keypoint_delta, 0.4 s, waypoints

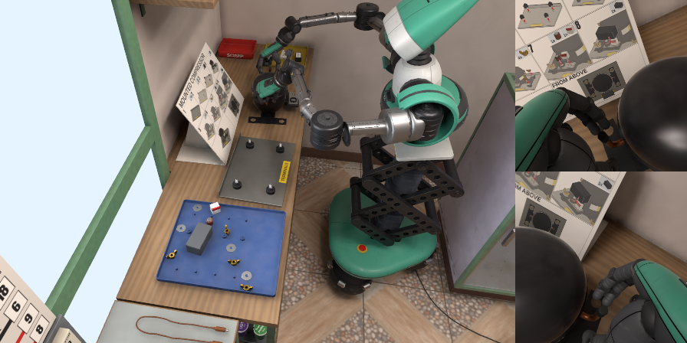R 53 948 1486, 6 96 -27, -99 8 7, 38, tips 15 20 124, 23 73 125, 6 72 125, -10 40 66, -21 39 60. L 40 942 1284, 8 96 25, 99 -6 -10, 36, tips 15 -21 125, 23 -71 125, 6 -72 125, -10 -41 66, -22 -39 59. Base. Camera 1848, 0 73 69, 100 0 0

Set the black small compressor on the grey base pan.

R500542490494500500503499499t500502501i500497500m500499500r500500500l499500499 L501542511496501501505501500t500499500i500500500m500501501r500500501l501500500 B500500500
